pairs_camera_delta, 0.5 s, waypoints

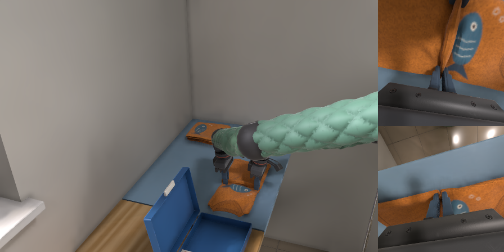R 292 258 1657, -1 88 48, -40 44 -81, 8. L 164 241 1709, 13 90 42, -40 43 -81, 7. Base. Camera 1008, -5 -89 -45

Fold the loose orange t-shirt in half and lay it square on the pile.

R: position x=-1 y=-3 z=-4 rotation rx=-0.4 ry=-0.4 rz=+0.0 grip=-1 | L: position x=-1 y=-2 z=-2 rotation rx=-0.3 ry=-0.2 rz=-0.3 grip=+1 | base forward=+0 left=+0 turn_left=+0.0
